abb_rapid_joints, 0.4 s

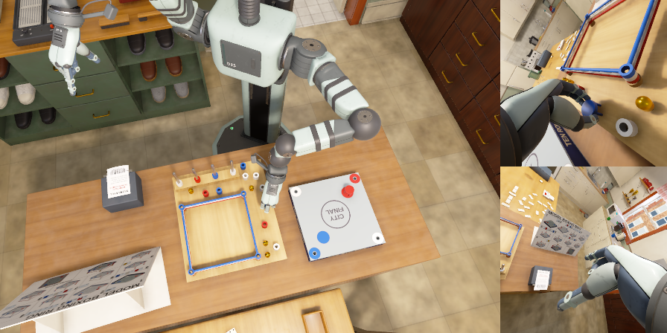R joints 157 -1 18 35 75 -74 -64, 519 -216 534, 0 0 -100, 100 0 0, 61, tips 13 -11 103, 13 89 104, 5 36 63, -8 34 55. L joints 102 54 70 120 65 35 -21, 491 244 41, 0 0 -100, -99 -15 0, 26, tips 12 -20 104, 20 -58 105, 5 -59 105, -8 -34 52. Torso joints 756. Base. Camera 829 333 1137, -37 -16 -92, -38 92 -1
T_ROB_R: MoveAbsJ [156.5,-0.5,18.1,35.1,74.5,-74.0,-64.4], vmax, fine, tool0;
T_ROB_R: g_MoveTo 60.6;
T_ROB_R: Set_thumb [12.7,-10.6,103.2];
T_ROB_R: Set_index [13.1,88.9,103.9];
T_ROB_R: Set_middle [5.2,36.3,62.6];
T_ROB_R: Set_ring [-8.4,33.7,55.4];
T_ROB_L: MoveAbsJ [101.6,54.3,69.9,119.9,65.1,35.0,-20.8], vmax, fine, tool0;
T_ROB_L: g_MoveTo 26.0;
T_ROB_L: Set_thumb [12.3,-19.8,104.2];
T_ROB_L: Set_index [19.8,-58.0,104.8];
T_ROB_L: Set_middle [5.4,-58.7,104.6];
T_ROB_L: Set_ring [-8.3,-34.2,52.5];
Set_torso [755.5];
Set_base [0.0,0.0,0.0];

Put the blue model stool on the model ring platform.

T_ROB_R: MoveAbsJ [156.6,-0.6,18.1,35.1,74.5,-74.0,-64.4], vmax, fine, tool0;
T_ROB_R: g_MoveTo 61.1;
T_ROB_R: Set_thumb [12.5,-10.3,103.3];
T_ROB_R: Set_index [13.4,89.0,104.3];
T_ROB_R: Set_middle [5.4,36.9,63.3];
T_ROB_R: Set_ring [-8.4,33.3,55.9];
T_ROB_L: MoveAbsJ [105.5,60.1,74.2,118.8,69.1,28.7,-25.8], vmax, fine, tool0;
T_ROB_L: g_MoveTo 11.5;
T_ROB_L: Set_thumb [13.4,-29.8,102.2];
T_ROB_L: Set_index [19.1,-52.3,103.4];
T_ROB_L: Set_middle [5.3,-53.9,103.1];
T_ROB_L: Set_ring [-8.3,-34.2,50.5];
Set_base [-0.3,0.1,0.0];
